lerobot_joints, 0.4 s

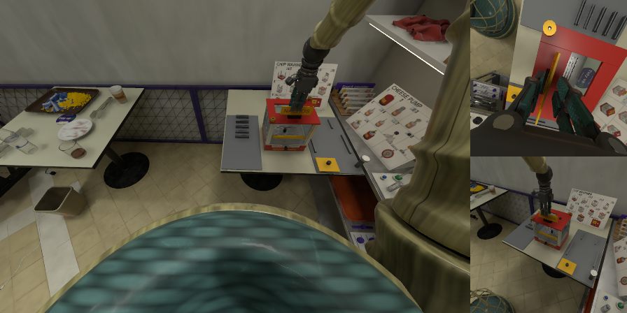R joints 144 3 -3 102 0 -42 86, 753 -275 309, 0 0 -100, 100 -1 0, 26. Torso joints 678. Base. Camera 125 0 766, 58 1 -81, 1 -100 0
{"j1.pos": 144.0, "j2.pos": 2.7, "j3.pos": -3.5, "j4.pos": 101.9, "j5.pos": -0.5, "j6.pos": -42.0, "j7.pos": 86.5, "grip.pos": 23, "t1.pos": 677.9, "forward.pos": 0.0, "left.pos": 0.0, "turn_left.pos": 0.0}

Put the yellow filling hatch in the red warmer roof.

{"j1.pos": 149.0, "j2.pos": 6.2, "j3.pos": -6.4, "j4.pos": 104.7, "j5.pos": -3.0, "j6.pos": -43.8, "j7.pos": 84.0, "grip.pos": 34, "t1.pos": 677.2, "forward.pos": 0.0, "left.pos": 0.0, "turn_left.pos": 0.0}
